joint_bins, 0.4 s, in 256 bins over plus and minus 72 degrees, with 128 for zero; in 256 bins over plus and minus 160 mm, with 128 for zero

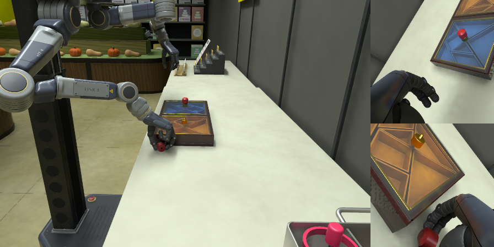R joints 95 51 -123 109 28 -44 16, 397 -243 20, 2 -7 -100, 93 36 0, 24, tips 14 26 124, 25 65 126, 6 65 125, -9 40 59, -21 40 53. L joints -2 96 103 104 -71 -100 -137, 374 395 199, -7 5 -100, -81 58 8, 39, tips 15 -20 124, 24 -73 125, 6 -74 125, -10 -40 66, -22 -39 59. Torso joints 632. Base. Camera 502 -1108 445, -2 93 -36, 100 3 1

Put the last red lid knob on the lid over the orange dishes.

128 129 129 129 129 127 128 23 128 128 128 128 128 128 128 128 128 127 129 128 128 128 128 128 128 128 128 128 128 128 104 128 128 128 128 128 128 128 128 128 128 128 128 128 128 128 128 128 128 128
